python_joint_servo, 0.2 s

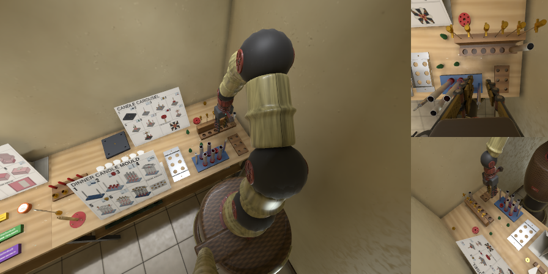R joints 19 12 39 98 1 31 -20, 500 -161 1023, 0 1 -100, 0 -100 -1, 33. Torso joints 378. Base. Camera 40 160 1853, 45 -21 -87, -43 -90 0
arm.servo_j([0.338, 0.202, 0.688, 1.717, 0.020, 0.533, -0.356])
arm.gripper.move(0.033)
torso.move(0.378)
base.move(0.000, 0.000, 0.000)

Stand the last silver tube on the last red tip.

arm.servo_j([0.410, 0.295, 0.652, 1.604, 0.005, 0.581, -0.415])
